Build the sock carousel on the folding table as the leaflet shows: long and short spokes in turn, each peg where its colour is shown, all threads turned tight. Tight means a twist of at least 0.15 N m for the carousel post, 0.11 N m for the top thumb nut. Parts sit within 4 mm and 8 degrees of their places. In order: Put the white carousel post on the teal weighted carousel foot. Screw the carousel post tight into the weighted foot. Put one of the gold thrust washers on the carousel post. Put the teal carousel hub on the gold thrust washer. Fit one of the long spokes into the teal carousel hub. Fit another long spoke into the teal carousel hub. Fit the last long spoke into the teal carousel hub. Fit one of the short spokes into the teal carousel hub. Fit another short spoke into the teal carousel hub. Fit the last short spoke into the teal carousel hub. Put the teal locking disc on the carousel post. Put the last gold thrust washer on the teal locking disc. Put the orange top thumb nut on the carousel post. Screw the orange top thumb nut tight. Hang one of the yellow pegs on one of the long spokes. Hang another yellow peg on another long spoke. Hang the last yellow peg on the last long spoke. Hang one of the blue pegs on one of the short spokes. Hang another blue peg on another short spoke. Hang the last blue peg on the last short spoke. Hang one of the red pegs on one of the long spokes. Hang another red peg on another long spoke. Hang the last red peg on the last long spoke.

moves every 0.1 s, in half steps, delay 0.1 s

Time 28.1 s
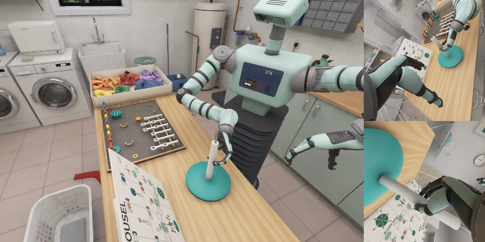C537 R535629360422536448556502417019t514523604i519554605m504554605e508613457 L585585321500600499597500478081t513510603i518411604m503410605e666541356

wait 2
R503498504
R503502504
R504504504
R504508504501500498500
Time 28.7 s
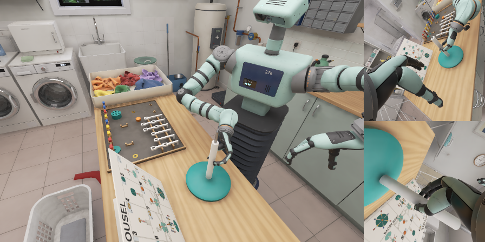C537 R535629360422536448556502417018t513523604i519554605m504554605e508614457 L585585322500600499597500478081t513510603i518411604m503410605e667541356

R501496503500500500500
hold
hold
R503498504
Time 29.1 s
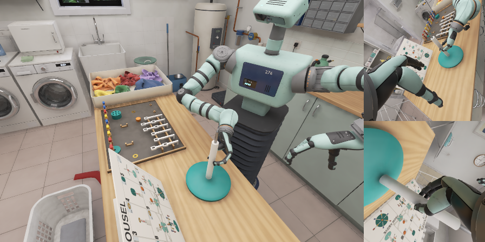C537 R535629360422536448556502417019t514523604i519554605m504554605e508613457 L585585321500600499597500478081t513510603i518411604m503410605e667541356

hold
hold
R501496503
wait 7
Rt506521493i498486495m500495498
Rt502508498i499495498m500498499
R504498504501500498500t500499500i500501500m500501500
Rt500499500m500501500
Rt501499500i500502500m500502500
